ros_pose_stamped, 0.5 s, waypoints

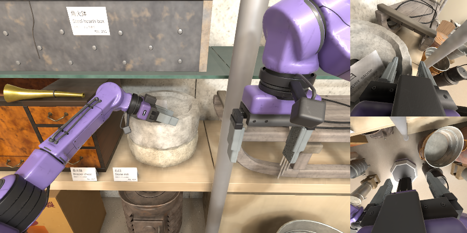R 396 -153 328, 0 0 -100, 0 -100 0, 94. L 693 22 226, 19 -87 -46, -95 -27 13, 57. Camera 141 1 553, 86 1 -50, 1 -100 0
right_pose: {position: {x: 0.3961, y: -0.1526, z: 0.3281}, orientation: {x: -1.000, y: 0.001, z: 0.000, w: 0.001}}
right_gripper: {position: 0.0940}
left_pose: {position: {x: 0.6930, y: 0.0218, z: 0.2261}, orientation: {x: 0.701, y: -0.488, z: 0.381, w: 0.355}}
left_gripper: {position: 0.0570}

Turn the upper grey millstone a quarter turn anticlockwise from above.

right_pose: {position: {x: 0.3960, y: -0.1519, z: 0.3282}, orientation: {x: -1.000, y: 0.001, z: 0.000, w: 0.001}}
left_pose: {position: {x: 0.6933, y: 0.0217, z: 0.2231}, orientation: {x: 0.705, y: -0.491, z: 0.372, w: 0.352}}
left_gripper: {position: 0.0170}
